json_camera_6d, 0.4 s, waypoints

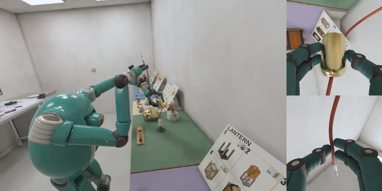R 7 -178 803, 49 -47 74, -77 16 62, 2, tips 0 -12 147, 12 7 147, -12 8 148. L 115 49 892, 60 65 -47, 80 -48 36, 37, tips 0 27 145, 12 -27 147, -12 -27 147. Base. Camera 643, -10 -95 -30
{"right": {"position": [0.007, -0.178, 0.803], "rotation": [0.409, 0.869, 0.278, -0.770, 0.165, 0.617], "gripper": 0.002, "thumb": [0.000, -0.012, 0.147], "index": [0.012, 0.007, 0.147], "middle": [-0.012, 0.008, 0.148]}, "left": {"position": [0.115, 0.049, 0.892], "rotation": [-0.001, 0.591, 0.807, 0.799, -0.484, 0.356], "gripper": 0.037, "thumb": [0.000, 0.027, 0.145], "index": [0.012, -0.027, 0.147], "middle": [-0.012, -0.027, 0.147]}, "base": [0.000, 0.000, 0.000]}

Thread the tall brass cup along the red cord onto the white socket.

{"right": {"position": [0.014, -0.231, 0.780], "rotation": [0.311, 0.866, 0.392, -0.814, 0.029, 0.580], "gripper": 0.000, "thumb": [0.000, -0.003, 0.143], "index": [0.012, 0.000, 0.145], "middle": [-0.012, 0.001, 0.145]}, "left": {"position": [0.108, 0.029, 0.913], "rotation": [-0.236, 0.596, 0.768, 0.649, -0.492, 0.581], "gripper": 0.022, "thumb": [0.000, 0.020, 0.144], "index": [0.012, -0.021, 0.145], "middle": [-0.012, -0.022, 0.145]}, "base": [0.000, 0.000, 0.000]}
